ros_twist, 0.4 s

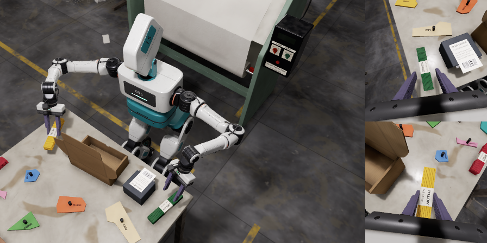R 513 -303 88, 36 16 -92, 42 -91 0, 41. L 486 413 101, 38 -13 -91, -32 -95 0, 63. Base. Camera 1090 759 1513, -56 -29 -78, -51 86 5

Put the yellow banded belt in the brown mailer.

right_twist: {linear: {x: -0.101, y: 0.106, z: 0.111}, angular: {x: 0.00, y: 0.00, z: 0.69}}
right_gripper: {position: 0.026}
left_twist: {linear: {x: 0.017, y: 0.006, z: -0.036}, angular: {x: 0.00, y: 0.00, z: 0.10}}
left_gripper: {position: 0.063}
cmd_vel: {linear: {x: 0.000, y: 0.000}, angular: {z: 0.000}}
